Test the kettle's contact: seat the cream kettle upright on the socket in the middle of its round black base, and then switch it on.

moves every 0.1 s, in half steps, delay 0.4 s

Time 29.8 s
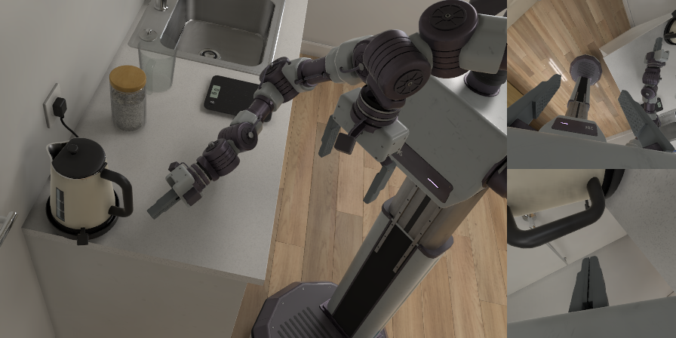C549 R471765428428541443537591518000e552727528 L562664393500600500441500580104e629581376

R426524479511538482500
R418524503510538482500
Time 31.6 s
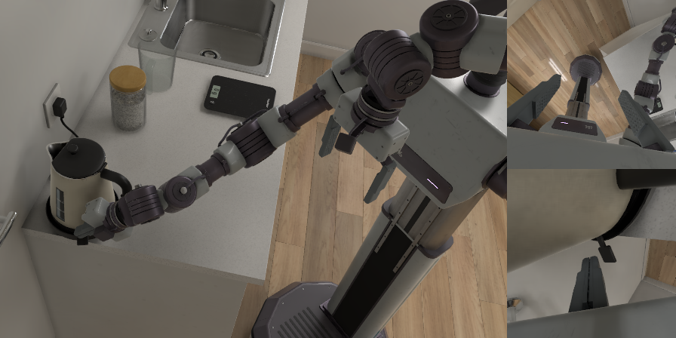C549 R431778424428570505569572496000e532728468 L562664393500600500441500580104e629581376

R503520501
R504516500
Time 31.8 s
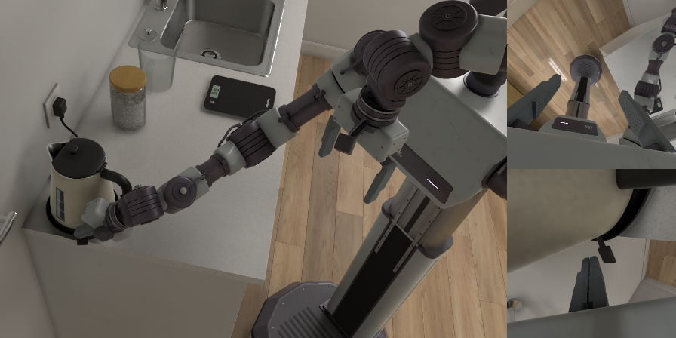C549 R431779424428570505570572496000e532728468 L562664393500600500441500580104e629581376

R505512502
R504504500
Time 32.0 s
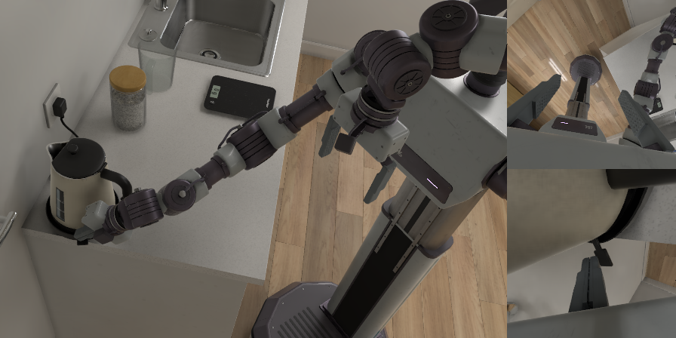C549 R431782424429570506570572495000e532728466 L562664393500600500441500580104e629581376

hold
hold
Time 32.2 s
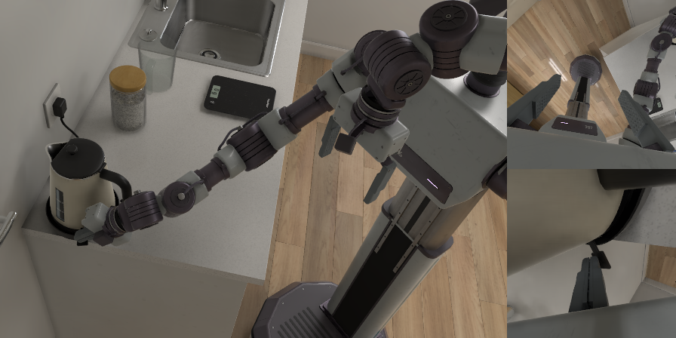C549 R430784424428570506569572495000e532728465 L562664393500600500441500580104e629581376

R506490499
R508478498500500500540
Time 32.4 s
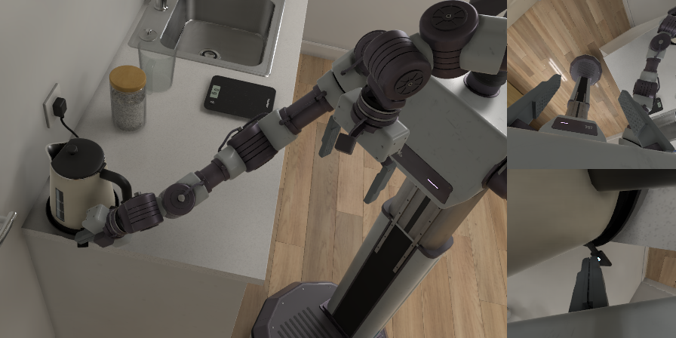C549 R430785424428570506569572495000e532728465 L562664393500600500441500580104e629581377

R513454494500500500540
R519436489500500500540
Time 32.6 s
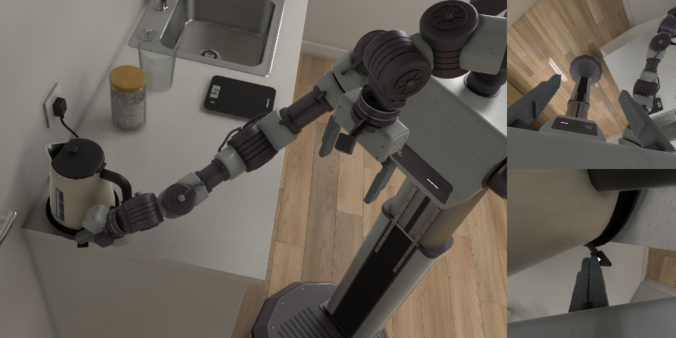C549 R430785424428570506569572495000e532728465 L562664393500600500441500580104e629581377

R531426481500500500540
R540426477500500500540
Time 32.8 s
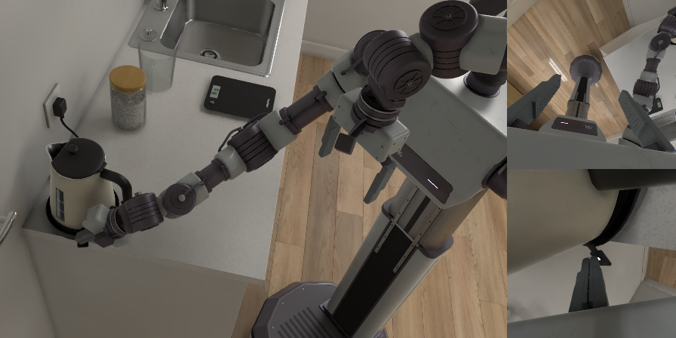C549 R431784424429570506570572495000e532728465 L562664393500600500441500580104e629581377

R548428471500500500540e491494513
R549430469500500500540
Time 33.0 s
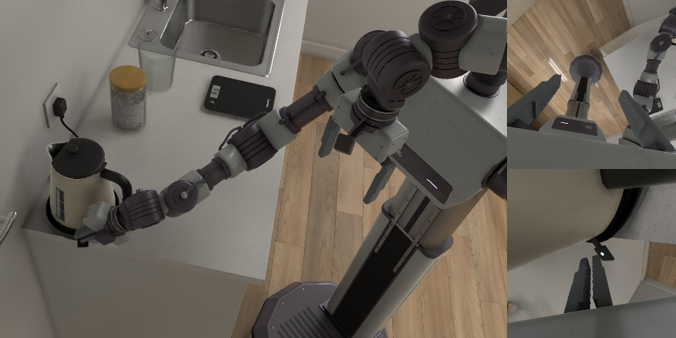C549 R432780423429570506570572495011e533729466 L561664393500600500441500580104e629581377

R548436471500502500540
R545442473500502500540
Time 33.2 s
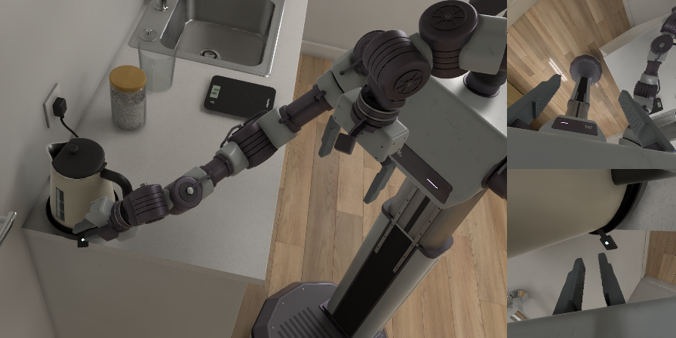C549 R435773421429570505570572495029e533729468 L562664393500600500441500580104e629581376

R535456480500500500540
R523470487500500500535
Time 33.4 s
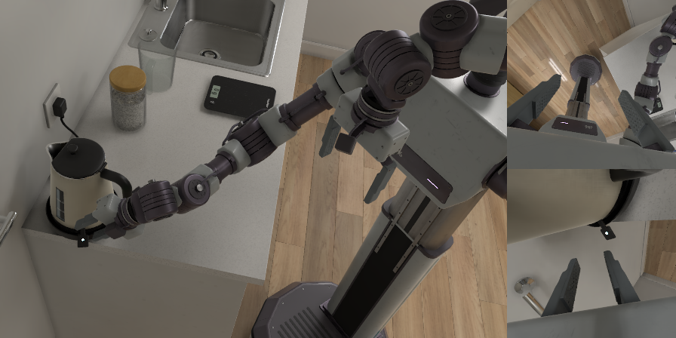C549 R440766418429570505570572495047e532729470 L562664393500600500441500580104e629581376

R513484494
hold
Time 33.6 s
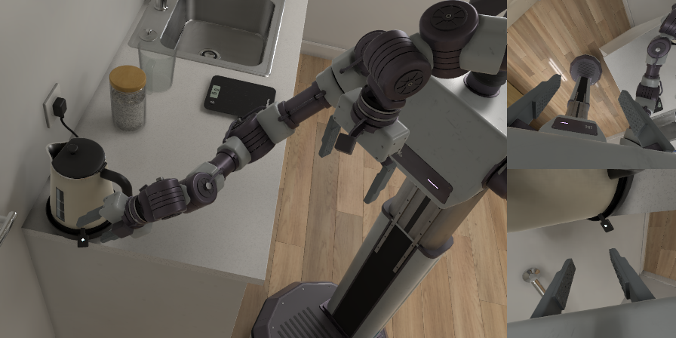C549 R444760415429570505570572495065e531728471 L562664393500600500441500580104e629581377

hold
hold
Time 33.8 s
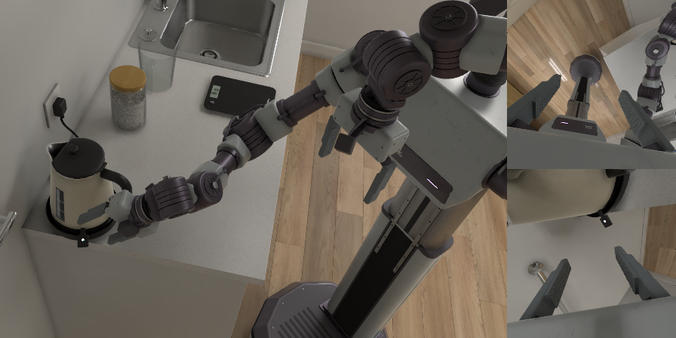C549 R447756414428570505570572495082e530727472 L562664393500600500441500580104e629581377

hold
hold
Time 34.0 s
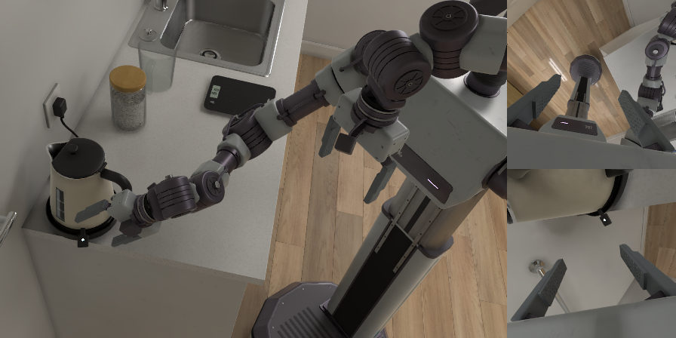C549 R448755413429570505570572495100e529726472 L562664393500600500441500580104e629581377

hold
hold
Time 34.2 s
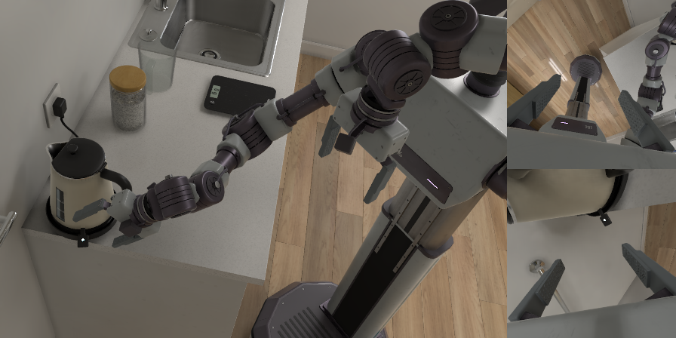C549 R448755413429570505570572495104e529726472 L562664393500600500441500580104e629581377

hold
hold
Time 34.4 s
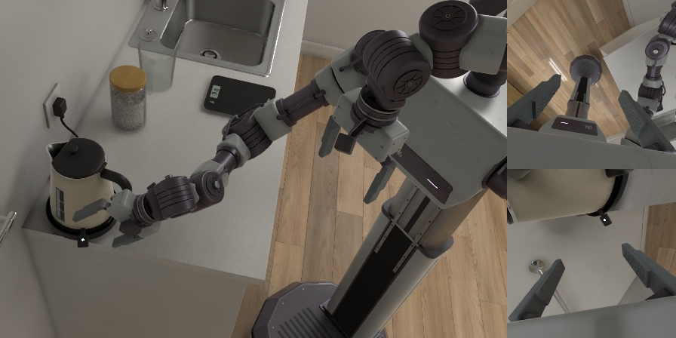C549 R447755413429570505570572495104e529726472 L562664393500600500441500580104e629581377

hold
hold
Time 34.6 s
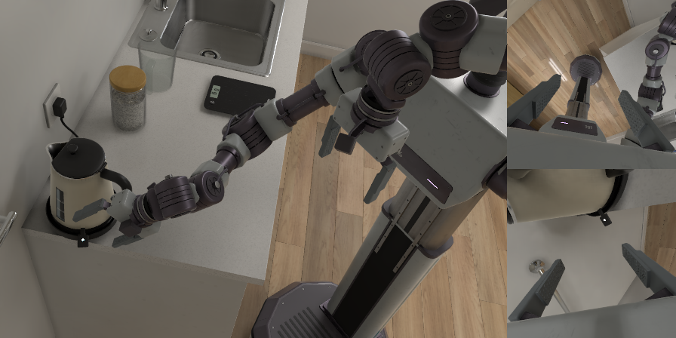C549 R448755413429570505570572495104e529726472 L562664393500600500441500580104e629581377

hold
hold
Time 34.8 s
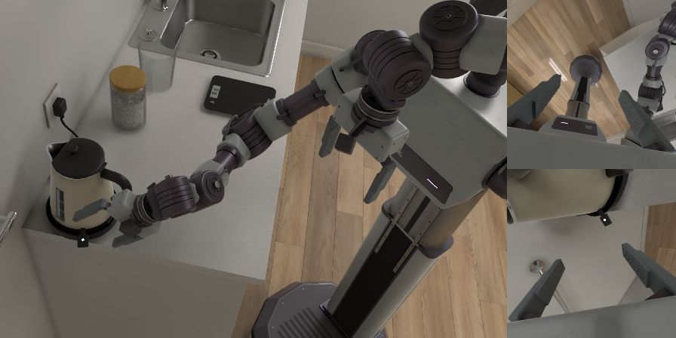C549 R447755413429570505570572495104e529726472 L562664393500600500441500580104e629581377

done
